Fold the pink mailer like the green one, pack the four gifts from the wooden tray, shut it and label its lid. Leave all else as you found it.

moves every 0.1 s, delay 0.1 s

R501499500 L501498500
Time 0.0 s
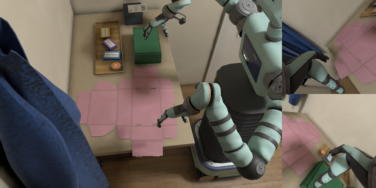C553 R514702481500600500401500489080t513490603i518589604m503590605e564663553 L526712371500600500599500511081t513510603i518411604m503410605e589711329

R501495500 L502495501e504487495
R502488501500500501500e502491499 L502488501e513463487
R504479501e504482499 L503479500500500501500e518447487
R504474501e505476497 L504473500e517445491
R503471500e505475496 L503471500e513448495
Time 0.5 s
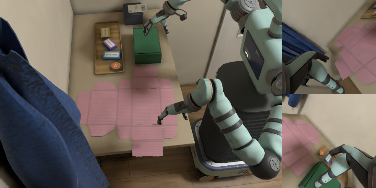C553 R515693481499600500401499489080t513490603i518589604m503590605e567655553 L527703371500600500599500511081t513510603i518411604m503410605e596689323

R501476500e503479496 L501476500e508461499
R499481500e503481497 L499480500e506471501
R498482501e503480498 L499481500e505472501
R500482500e503480498 L500481500e505473501
R502480500e503480497 L501480501e504472502
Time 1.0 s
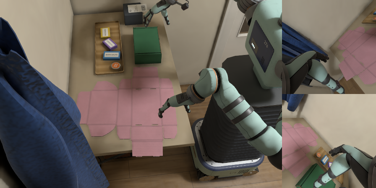C553 R514682481500600500401500489080t513490603i518589604m503590605e569643552 L526692371500600500599500511081t513510603i518411604m503410605e600670323

R501482501e502482498 L501483501e504474502
R500488501e501483498 L501488500e504477502
Re500490498 L500494500e503485501
R500500500500500499500 L500499500e500494501
hold
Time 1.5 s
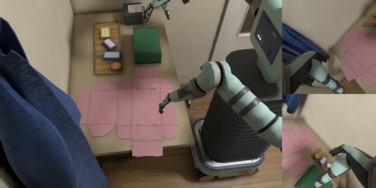C553 R514678481500600500401500489080t513490603i518589604m503590605e570636551 L526688371500600500599500511081t513510603i518411604m503410605e603660323

L500497500500500500500
hold
hold
B504505499
B510514496
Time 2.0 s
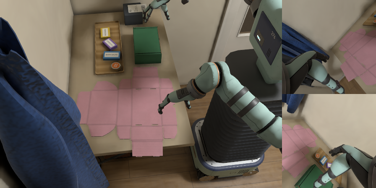C553 R514677481500600500401500489080t513490603i518589604m503590605e569636550 L526687371500600500599500511081t513510603i518411604m503410605e602660323

B518524492
B525533490
B531540488
B535545486
B538549485
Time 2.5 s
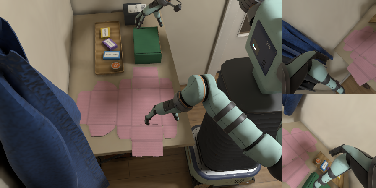C553 R502678465500600500400500493080t513490603i518589604m503590605e561636533 L510687355500600500600500507081t513510603i518411604m503410605e584660304

B538549485
B536547485
B532542487
B528536489
B522528491
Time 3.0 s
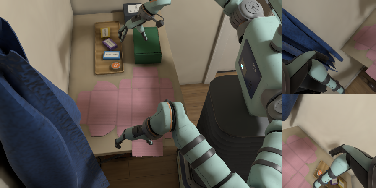C553 R487678445501600501400501498080t513490603i518589604m503590605e550636511 L488688335500600501600500502081t513510603i518411604m503410605e561660281

B515519494
B507509498
hold
hold
hold
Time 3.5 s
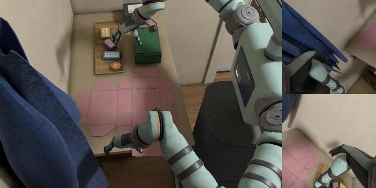C553 R484677443500600500400500499080t513490603i518589604m503590605e547636507 L485687333500600500600500500081t513510603i518411604m503410605e555659277

hold
hold
hold
Li499500500m500511500
Li497500500m500533492
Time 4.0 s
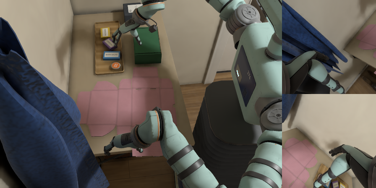C553 R483678442501600500400501499080t513490603i518589604m503590605e546636507 L484687332500600500600500501081t513510603i518411604m503412605e555660277

Li496500500m501548473
Li496500500m502541461
Lm502522465
hold
hold
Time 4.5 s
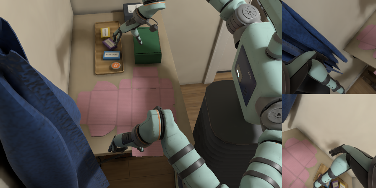C553 R484677442500600500400500499080t513490603i518589604m503590605e547636507 L484687332500600500600500501060t513511603i513412604m505463565e555660277

hold
Lm500500499
Ri499500500m500489500
Ri497500500m500467492
Ri496500500m501452473
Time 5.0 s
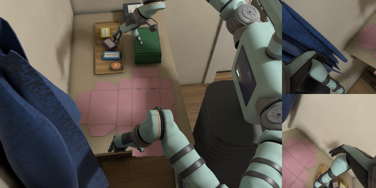C553 R484677443500600500400500499080t513490603i517589604m503578605e547636507 L484687333500600500600500501060t513511603i513412604m505463563e555660277

Ri496500500m502459461
Rm502478465
hold
hold
hold
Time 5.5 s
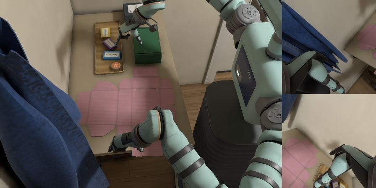C553 R484677442500600500400500499060t513490603i513588604m505537563e547636507 L484687333500600500600500501060t513511603i513412604m505463563e555660277

Rm500500499
R502499498498500499500
R503501495496500498500
R504503490492501496500e498502499
R506505485488501494500e497503498
R508505480485502492500e495505497
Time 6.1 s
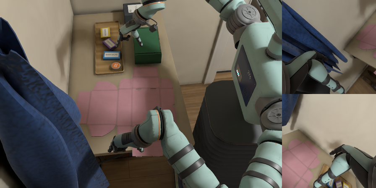C553 R485679439505599491400505500060t513489603i513588604m505537563e546637507 L484687333500600500600500501060t513511603i513412604m505463563e555660277

R509504475481503490500e496506499
R511503471477504487500e495507498
R511500467473506484500e494510498
R511494464469509482500e494511498
R509489463466511479500e493512497
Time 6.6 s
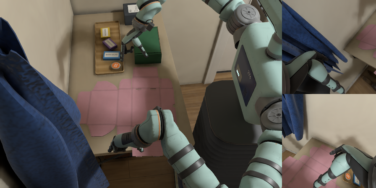C553 R490680421525583450405530501060t513489603i513588604m505537563e543641506 L484687332500600500600500501060t513511603i513412604m505463563e555660277

R506482463463514475500e494512498
R501475465461517472500e493514497
R493470471459520468500e492518498
R484466478457522464500e494518499
R474465487456525460500e494519498
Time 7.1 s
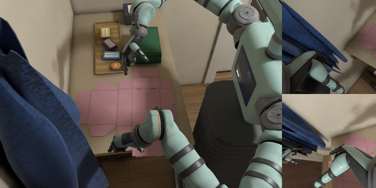C553 R490666401527511404432573490060t513489603i513588604m505537563e540648504 L484687332500600500600500501060t513511603i513412604m505463563e555660277

R462468498455528457500e493520496
R453476511455530454500e495520498
R445488523455531451500e494521496
R440504534455533449500
R441521543456535447500
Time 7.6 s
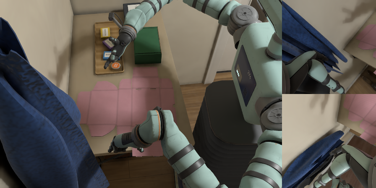C553 R462652406451443434487580441060t513489603i513588604m505537563e537659503 L484687332500600500600500501060t513511603i513412604m505463563e555659277

R449542548457536445500
R462559550459537445500e496520495
R477573548463538446500e497522495
R494581542466537447500e497521494
R508576539472535450500e499521495
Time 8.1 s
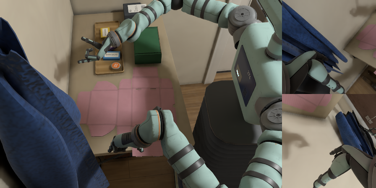C553 R438684435402512517486524404060t513489603i513588604m505537563e536670501 L484687332500600500600500501060t513511603i513412604m505463563e555660277

R518559537482527457500e502521498
R524542534489518462500e505520501
R530533528491510465500e506520502
R534527520490503467500e506520502
R536520514489498470500e507519502
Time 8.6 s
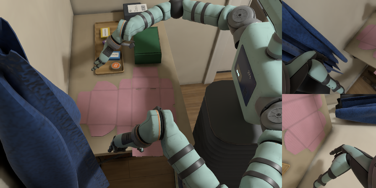C553 R452715453450580535464518408060t513489603i513588604m505537563e539681502 L484687333500600500600500501060t513511603i513412604m505463563e555660277

R536514509488494474500e507517502
R534507507487491478500e507515502
R531502505486490481500e506514501
R528498505487490485500e506512500
R524496505488490489500e506511500
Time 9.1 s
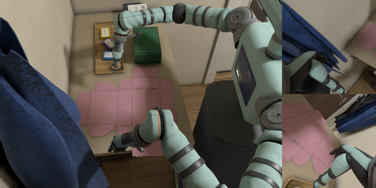C553 R471721456487599509484506402060t513489603i513588604m505537563e544689504 L484687333500600500600500501060t513511603i513412604m505463563e555660277

R520495505488490492500e505509500
R517495504489491494500e503508500
R513495504492493496500e502505500
R509496503495496498500e502504500
R506496501496498499500
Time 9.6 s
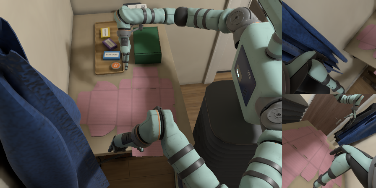C553 R481719458499599488499488401060t513489603i513588604m505537563e547693505 L484687333500600500600500501060t513511603i513412604m505463563e555660277

hold
R501499500500499500500
hold
hold
hold
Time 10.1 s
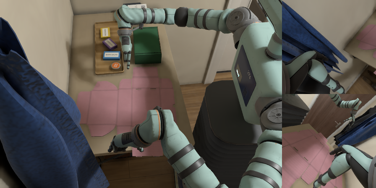C553 R481719458500599486501486401060t513489603i513588604m505537563e547693505 L484687333500600500600500501060t513511603i513412604m505463563e555660277

hold
R502498500
R503497500
hold
hold
R501509500t500501500i500499500 L506510502501511501500t500499500i500501500
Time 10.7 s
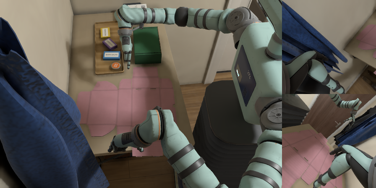C553 R482719458500599486501486401060t513489603i513588604m505537563e547693506 L484687333500600500600500501060t513511603i513412604m505463563e555660277

R501519500t500506501i500493500 L511521503502522502500t500494501i500507500
R502522500t500509499i500488493 L512525503503525503500t500491499i500512493
R502522500t500512495i500489491 L512525503503525503500t500487495i500512491
R501523500t500514488i500489486 L512525503503525503500t500486488i500511487
R500521501500501500500t500512488i500497494 L512525504503526503500t500489488i500503494
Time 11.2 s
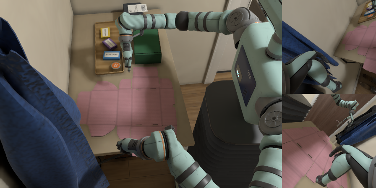C553 R482731458500599486501486401038t513503600i513572596m505537563e549699503 L490701335496600506590506457038t513496600i513428597m505463563e565669271

R501512500t500505493i500497495 L511525504502526503500t500496493i500503495
R501503500t500503496i500500499 L511526504502525503500t500497496i500502498
Rt500503501i501494498m500500499 L512525504503525502500t500496500i501505498m500500499
Rt500499499i500499499m500499500 L512525503503526502500t500500499i500501499m500501500
Rt500503500i500497499 L511525504502526503500t500496499i500503499
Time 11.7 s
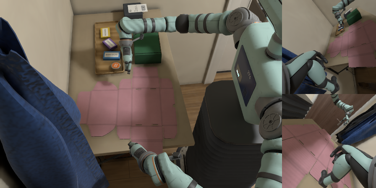C553 R482735458500599486500486401028t513511593i514567592m505537562e549701503 L496716337496599513559513420028t513489592i514433592m505463562e570681271

Rt500500498i500501500 L511525504502526503500t500501499i500499500m500500501
Ri500501500 L511525504502525503500i500499500
Rm500501500 L511526504502525503500
L512525504502526503500
L511523504502524502500m500500499
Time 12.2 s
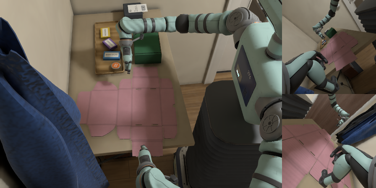C553 R482735458500599486500486401029t513511591i513568591m505537562e549701503 L502730339498598520514520403029t513490591i513432591m505463563e568693276

L507513502501515501500
L503503501
hold
hold
hold
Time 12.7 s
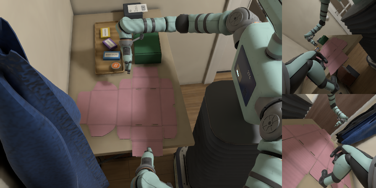C553 R482735458500599486500486401029t513511591i513568591m505537563e549701503 L503734340500598521500521402029t513490591i513432591m505463562e566696278

hold
L501498500
L501497500
hold
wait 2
R501512500
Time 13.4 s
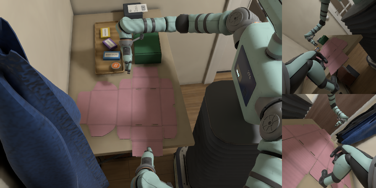C553 R482735458500599486500486401029t513511591i513568591m505537563e549701503 L503734340500598521501521402029t513490591i513432591m505463562e566696277

R501525499500499500500
R500530498
R500529498
R501523499
R501517499
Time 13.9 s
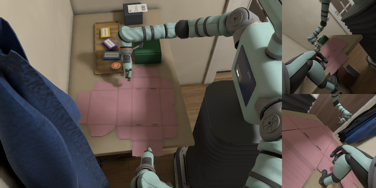C553 R481750457501599486501486401029t513511591i513568591m505537563e549707498 L503734340500598521501521402029t513490591i513432591m505463562e566696277

R501513500
R501510500
R501505500
hold
hold
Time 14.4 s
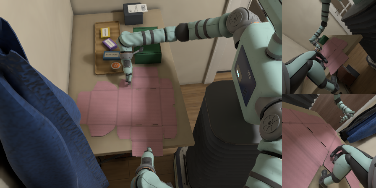C553 R481755457500599486501486401029t513511591i513568591m505537563e549709496 L503734340500598521501521402029t513490591i513432591m505463562e566696277

hold
R502499501
R502500501500500501500
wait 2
R500497496
R500496493
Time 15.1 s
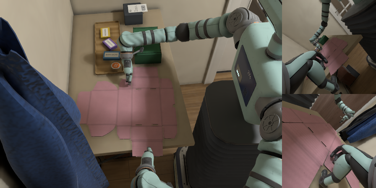C553 R481755457500599486501486401029t513511591i513568591m505537563e550709496 L503734340500598521501521402029t513490591i513432591m505463562e566696277

R501497489
R501498486
R501498485
R501498485
R501498485
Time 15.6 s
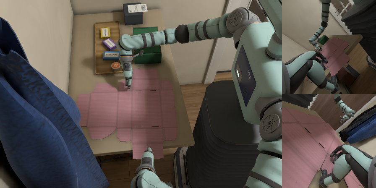C553 R481754449500599486501486401029t513511591i513568591m505537563e549710493 L503734340500598521501521402029t513490591i513432591m505463562e566696277

R501498486
R502499485
R502499485
R501498486
R501498485
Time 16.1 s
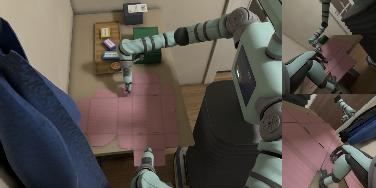C553 R481754441500599486501486401029t513511591i513568591m505537563e548711490 L503734340500598521501521402029t513490591i513432591m505463562e566696277

R501498485
R501498486
R501499486
R502499488
R503498501
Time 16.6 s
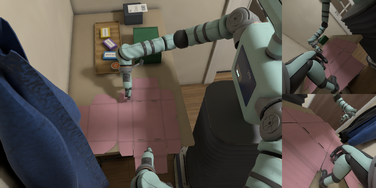C553 R481754433500599486501486401029t513511591i513568591m505537563e547712487 L503734340500598521501521402029t513490591i513432591m505463562e566696277

R504497515 L501500500
R507493522 L501505500
R512489524 L501511501
R519491522 L501515500
R524495519 L501515499
